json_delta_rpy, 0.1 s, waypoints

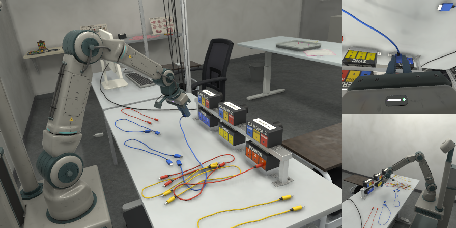R 595 214 127, 45 16 -88, -33 94 0, 15. Base. Camera 166 -804 609, 30 87 -40, 93 -37 -9

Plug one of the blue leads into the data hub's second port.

{"arm": {"position": {"x": 51.3, "y": 57.2, "z": -64.6}, "rotation": {"roll": 0.3, "pitch": -0.7, "yaw": -14.6}, "grip": 0.00}, "base": {"forward": -0.2, "left": 0.0, "turn_left": 0.0}}
